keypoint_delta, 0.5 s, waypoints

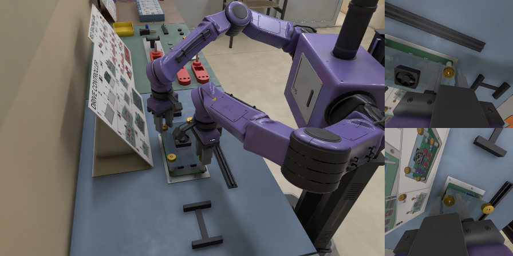R -80 621 755, 0 100 0, 70 0 71, 34. L 50 621 613, 0 100 0, 37 0 -93, 34. Base. Camera 696, 2 64 77, 100 -3 0

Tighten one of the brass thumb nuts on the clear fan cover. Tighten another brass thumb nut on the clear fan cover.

R500500500524500524476500476 L500500500487500532513500469
